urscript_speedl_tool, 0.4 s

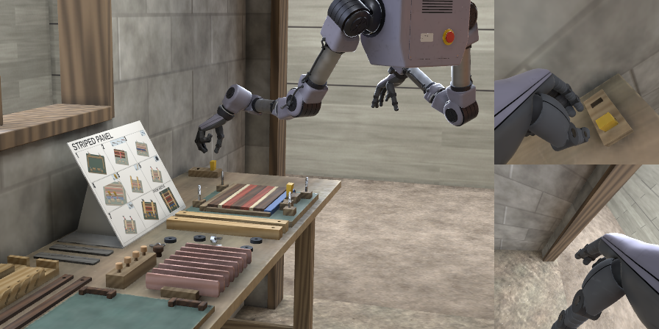R 537 360 2890, 0 100 0, -53 0 85, 96, tips 15 -12 123, 26 105 124, 5 106 125, -16 106 122, -40 102 103. L -128 492 2667, 0 100 0, 97 0 -26, 26, tips 15 -26 124, 22 -67 125, 5 -68 125, -11 -40 66, -27 -38 60. Base. Camera 597, 0 20 98, 100 -1 0

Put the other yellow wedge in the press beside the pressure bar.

speedl(in_tool([0.000, 0.000, 0.000, 0.00, 0.00, 0.00]), a=5) # right
rq_move(0) # right
set_thumb([0.000, 0.000, 0.000]) # right
set_index([0.000, 0.000, 0.000]) # right
set_middle([0.000, 0.000, 0.000]) # right
set_ring([0.000, 0.000, 0.000]) # right
set_little([0.000, 0.000, 0.000]) # right
speedl(in_tool([0.056, 0.003, 0.073, 0.00, 0.00, 0.00]), a=5) # left
rq_move(185) # left
set_thumb([0.000, 0.000, 0.000]) # left
set_index([0.000, 0.000, 0.000]) # left
set_middle([0.000, 0.000, 0.000]) # left
set_ring([0.000, 0.000, 0.000]) # left
set_little([0.000, 0.000, 0.000]) # left
set_base([0.000, 0.000, 0.000])
